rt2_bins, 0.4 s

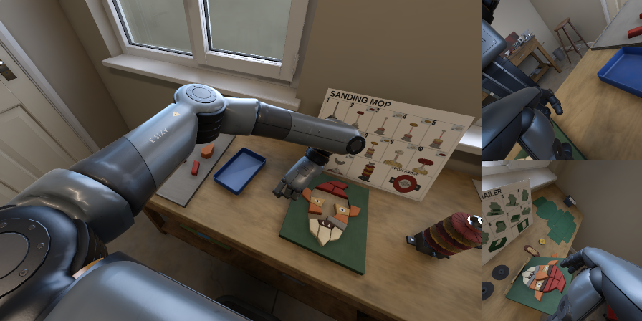R 488 -586 1217, -12 21 -97, -13 -97 -20, 96, tips 17 -13 122, 29 106 123, 6 107 125, -18 107 121. L 490 10 858, 0 0 -100, 90 -44 0, 31, tips 17 -14 108, 27 -78 110, 6 -44 75, -13 -40 67. Base. Head 22 48. Camera 123 29 1376, 62 25 -74, 37 -93 0

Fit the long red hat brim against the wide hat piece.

0 128 128 128 128 128 128 0 128 128 128 128 128 128 128 128 128 128 128 128 135 174 128 127 129 212 173 128 128 128 128 128 128 128 128 128 128 128 128 128 128 128 128 128
